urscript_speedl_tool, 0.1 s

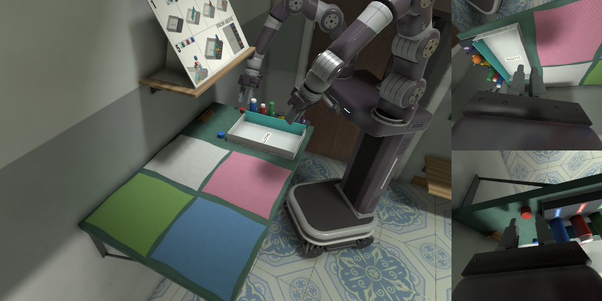R 86 649 1171, -23 89 -40, 87 0 -50, 36. L 218 488 756, -22 93 30, -80 1 -60, 15. Base. Camera 704, -1 64 77, 100 1 0

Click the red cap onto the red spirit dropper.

speedl(in_tool([0.002, -0.003, 0.010, -0.03, -0.03, -0.07]), a=5) # right
rq_move(157) # right
speedl(in_tool([0.000, 0.000, 0.000, 0.00, 0.00, 0.00]), a=5) # left
rq_move(214) # left
set_base([0.000, 0.000, 0.00])
